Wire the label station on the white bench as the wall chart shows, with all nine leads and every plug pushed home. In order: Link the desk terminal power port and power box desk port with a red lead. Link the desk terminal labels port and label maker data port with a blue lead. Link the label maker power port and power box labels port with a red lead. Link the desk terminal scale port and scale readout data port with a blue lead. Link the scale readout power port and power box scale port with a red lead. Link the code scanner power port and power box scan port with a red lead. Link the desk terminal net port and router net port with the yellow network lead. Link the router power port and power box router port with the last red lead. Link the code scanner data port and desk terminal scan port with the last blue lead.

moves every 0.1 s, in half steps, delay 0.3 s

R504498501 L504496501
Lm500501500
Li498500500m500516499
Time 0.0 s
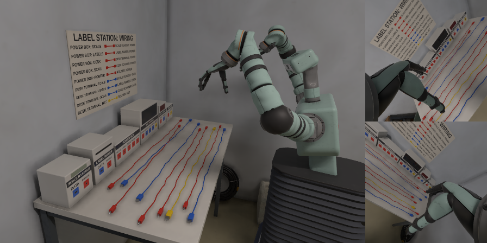C520 R592538560500600500412500548081t513490603i518589604m503590605e657515606 L533547473500600500588500452081t513510603i518411604m503410605e573555414

Li497500500m500537488
Li496500500m501547468
Li497500500m502536463
Lm501516473
Li499500500
Lm500501494
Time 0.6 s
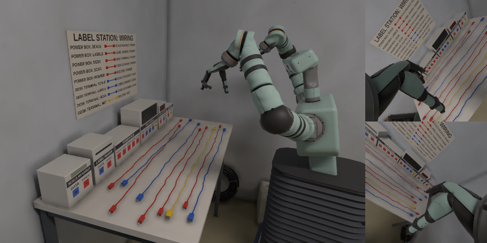C520 R592538560500600500412500548081t513490603i518589604m503590605e657515606 L533547473500600500588500452063t513510603i514411604m504459577e573555414

Lm500500496
Rm500499500
Ri498500500m500484499
Ri496500500m500463488
Ri496500500m501453468
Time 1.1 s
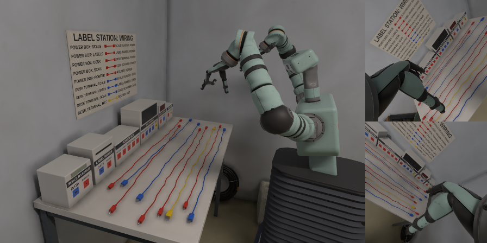C520 R592538560500600500412500548081t513490603i518589604m503590605e657515606 L533547473500600500588500452061t513511603i513411604m505463563e573555414

Ri497500500m502464463
Rm501484473
Rm501496488
Rm500499494
Rm500500496
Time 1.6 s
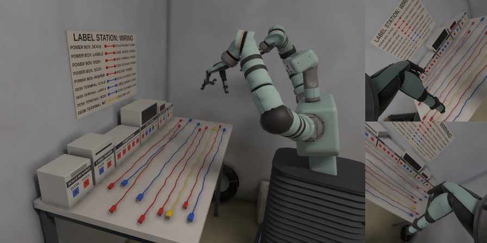C520 R592538560500600500412500548061t513490603i513589604m505537569e657515606 L533547473500600500588500452061t513511603i513411604m505463563e573555414

R506488499m500500497 L506488499e502490500
R509472498500500502500e514472492 L509470498500500502500e511470494
R511454498e521452488 L509454498502500502500e516450493
R511448498e519446487 L508446500e513444496
R504454501e512450488 L506450501e508446500
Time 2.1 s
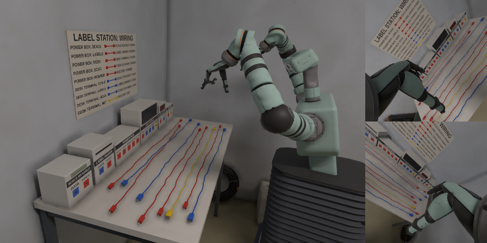C520 R592536560500600500412500548061t513489603i513589604m505537563e659513605 L533544473499600500588500452061t513511603i513411604m505463563e575552414

R497466506e505458493 L499464504e508452500
R493482507e500472498 L493482507498500500500e506466499
R493496507 L495496507
R499500504500500500500 L499500504500500500500
hold
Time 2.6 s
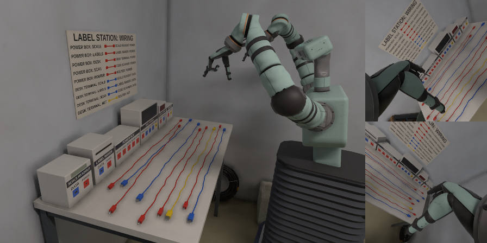C520 R593525560500600500412500548061t513489603i513589604m505537562e663500602 L533534473499600500588501452061t513511603i513411604m505463563e578539412

hold
hold
B501502501
L504496501 B506507503
B514514506
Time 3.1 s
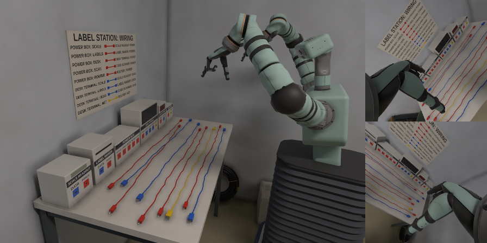C520 R592526560500600500412500548061t513489603i513589604m505537562e663500602 L533534473500600500588500452061t513511603i513411604m505463563e578539412

B521522509
B527530513
B533537515
B538542517
R501496494 B541545519
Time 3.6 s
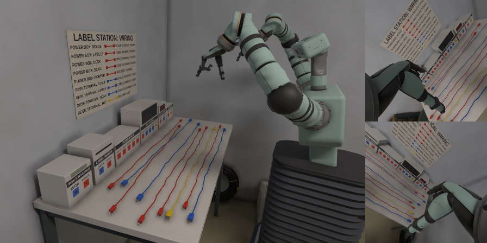C520 R579526555500600500411500546061t513489603i513589604m505537562e647500598 L522534466499600500589500455061t513511603i513411604m505463563e568539406

B543548520
B544549521
B543548521
B541546519
B539542517
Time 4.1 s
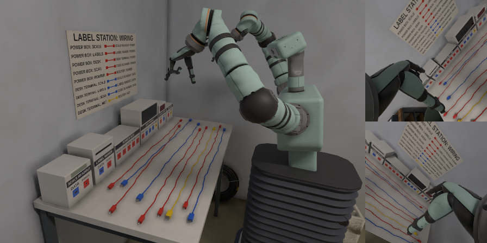C520 R543526535500600500408500539061t513489603i513589604m505537562e609500583 L493534443499600500592500461061t513511603i513411604m505463563e544539386

B534537516
B529532514
B523525510
B515517507
B508508504
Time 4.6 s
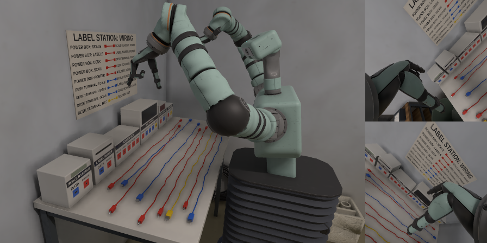C520 R513526515500600500406500533061t513489603i513589604m505537562e577500569 L469535420500600500595500467061t513511603i513411604m505463563e525539368

hold
hold
hold
hold
hold
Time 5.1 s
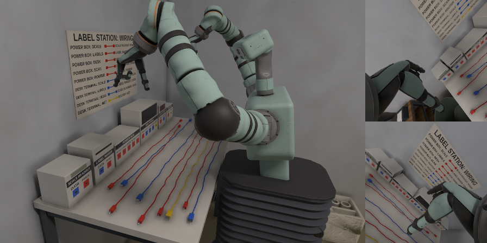C520 R508525512500600500405500532061t513489603i513589604m505537562e570500566 L465534416499600500595501469061t513511603i513411604m505463563e520539364

hold
hold
hold
R506498503
R502500500498500500500
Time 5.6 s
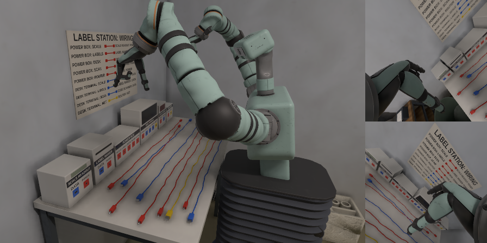C520 R507526511500600500405500532061t513489603i513589604m505537562e570500566 L464535416500600500595500469061t513511603i513411604m505463563e520539364

R499506496492498499500
R496512489482496497500e492512513
R495518485473496493500e491516517
R496524479463496491500e487522524 L504496503
R497526471453496489500e486528532
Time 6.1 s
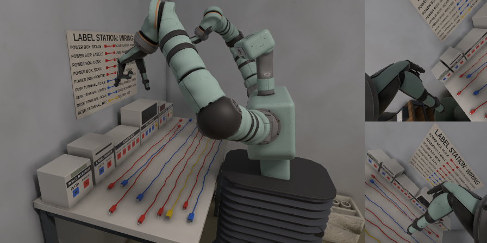C520 R507527510501600493405503530061t513489603i513589604m505537562e569501567 L465534416500600500595500469061t513511603i513411604m505463563e520539364

R496522465441498487500e485534536
R498514459430504483500e484542542
R498504457419510477500e485548546
R497488461408516470500e489554549
R491468472397524464500e494560552
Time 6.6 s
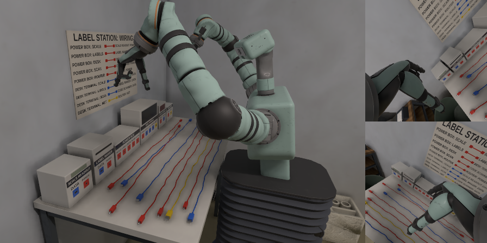C520 R505534499513585448406528522061t513489603i513589604m505537562e565509576 L465534416499600500595501469061t513511603i513411604m505463563e520539364

R479448492386532454500e498564553
R462430519378542445500e506566554
R443424556370550433500e511568551
R424430600364556424500
R410452644361558417500
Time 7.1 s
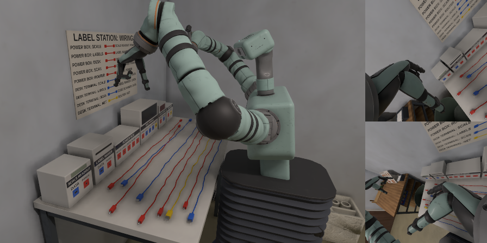C520 R499521493507498400429570494061t513489603i513589604m505537562e565524589 L465534416499600500595501469061t513511603i513411604m505463563e520539364

R405488680357560414500
R415536706355564414500
R434584720359568418500
R463624719364572424500
R498654703373576429500
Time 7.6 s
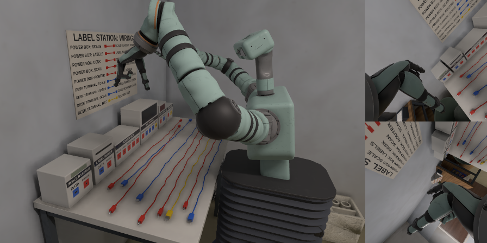C520 R473512536429432482465557426061t513489603i513589604m505537562e572541601 L465534416499600500595501469061t513511603i513411604m505463563e520539364

R535672680382578437500
R567674655390582445500e546530517
R589656624399584453500e537526511
R594630595411582465500e531518508
R591602568425576476500e526514505
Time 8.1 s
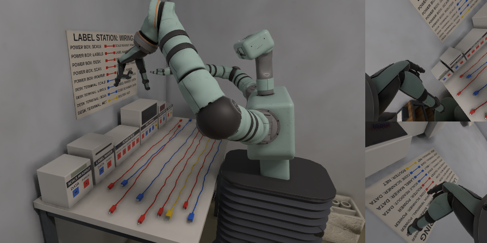C520 R474557591435523572425496434061t513489603i513589604m505537562e586552607 L465534416499600500595501469061t513511603i513411604m505463563e520539364

R583576548438568482500e520512504
R573558536450562486500e516510503
R562544526459554490500e512508502
R554532518469546492500e510508502
R544522512477536494500
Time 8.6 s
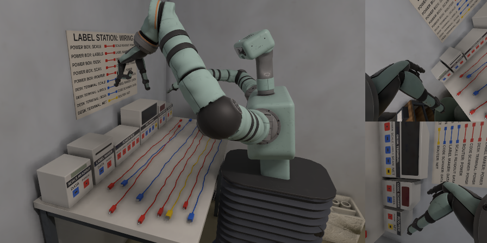C520 R499586609494580560400492501061t513489603i513589604m505537562e594555608 L465534416499600500595501469061t513511603i513411604m505463563e521539364

R531514508485526495500
R518506503493516497500
R510500502496508499500
hold
hold
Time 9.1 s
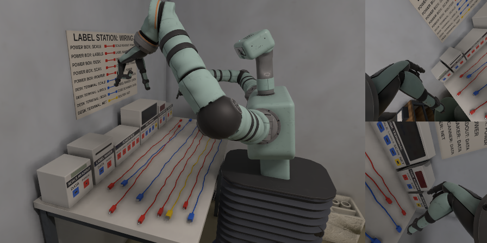C520 R509593611513590542405500531061t513489603i513589604m505537562e597555609 L465534416499600500595501469061t513511603i513411604m505463563e520539364

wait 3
R502496498
hold
hold
R503500507t500501500i500499500 L497514506498500502500t500499500i500501500
R501506514t500503501i500497501 L489534514493500503500t500496501i500503501
R498512522t500519504i500482504m500500498 L483552523491500502500t500483504i500516504m500500498
R497514528t500508501i500492501m501500500 L478564528489500504500t500492501i500508501m501500500
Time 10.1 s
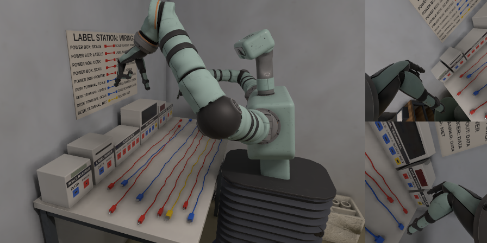C520 R510593612514590541405500532061t513490603i513589604m505537562e597555608 L465535416499600500595501469061t513511603i513411604m505463563e520539364

R496518534t500510500i500490500m500500501 L476572532487500504500t500490500i500510500
R497522538t500505498i500495498m500500501 L476574532487502504500t500499500i500501500m501500500
R497522540t500506499i500492499 L476576532487502506500t500487501i500512501m500500498
R496522542t500509500i500490500 L476576532487500506500t500500499i500495498m499500500
R496524544t500511500i500493500 L475576534487500506500t500496498i500500498
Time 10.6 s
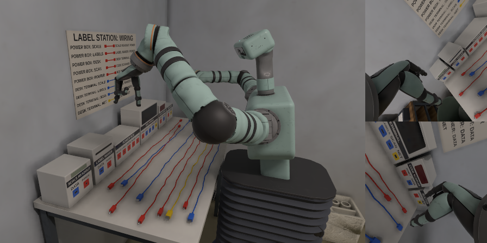C520 R509598619514590541405500532040t513503605i513575606m505537562e598557609 L458552423497599489595500469041t513497605i513425607m506463562e516543365

R496524544502500500500t500510500i500495500 L475576534489500506500t500498499i500500498
R496524542t500509500i500495500 L475576534489500504500t500492499i500508499
R496524542t500502500i500495500 L476578532489502504500t500490500i500511500
R494524542t500503500i500495500 L476576532491502504500t500490500i500512500
R494522542t500508498i500492498m500500499 L476576532491500504500t500496500i500505500
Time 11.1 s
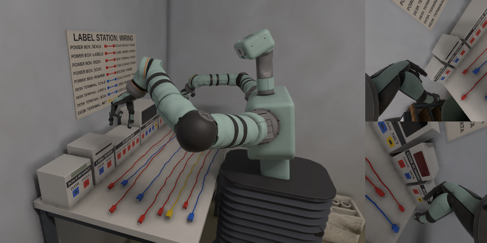C520 R507605632514590541405500532022t513516605i513564605m505537562e597560609 L451574432492597477595500468033t513491605i513427606m505463562e507552371

R497526538t500502500i500498500m499500500 L474576532491500504500t501485497i502516497m500500498
R497532536t500507499i500493499m500500499 L474576532491500504500t500498500i500504500m501500500
R498536530t501514496i502486496m500500497 L476576530493500503500t500494499i500508499
R498540520t500498500i500502500m500500501 L476578530493502503500t499504501i498496501m500500501
R500540508 L479580527491502504500
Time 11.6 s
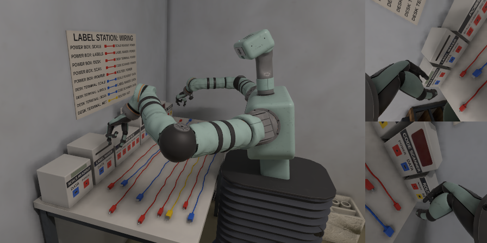C520 R505613643514590541405500532012t513522604i513557605m505537562e594566609 L443596441489594468595500468010t513477604i514445604m505463561e498564380

R502538500m500500502 L483580523491500504500
R502530498i499504501 L489576514493500505500i500498500
R502524498 L495570503
R501516496500500500500 L500552498498500502500
R501510496 L502532498
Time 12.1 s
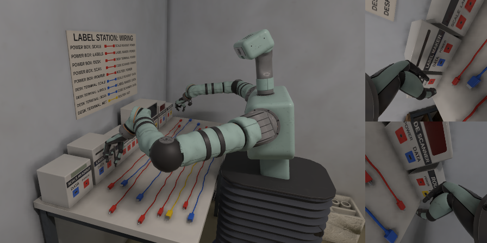C520 R504625647514590541405500532013t513522604i513557605m505536562e592571609 L436618449487591460594499467013t513479604i512443605m505463562e493577389

L502516498
hold
R502496498
hold
hold
